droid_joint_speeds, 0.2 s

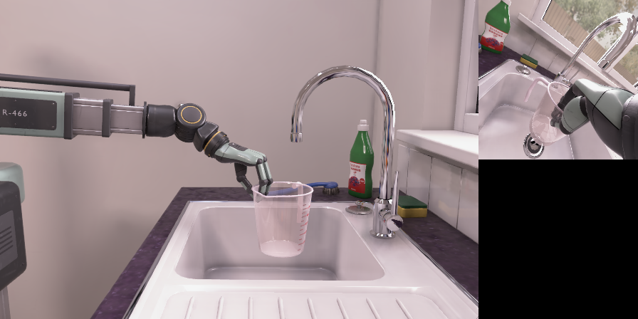R joints 76 85 54 52 -37 -41 50, 146 -651 985, -6 -28 -96, -27 -92 29, 0, tips 16 36 124, 21 50 126, 4 48 123, -13 48 122. Torso joints 684. Camera -770 -629 1228, 98 3 -17, 3 -100 0

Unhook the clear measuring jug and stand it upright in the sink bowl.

[0.15, -0.37, 0.020, 0.020, -0.11, 0.42, 0.11, 1.00, 0.000, 0.000, 0.000, 0.000, 0.000, 0.000, 0.000, 0.000, 0.000, 0.000, 0.000, 0.000, 0.000]
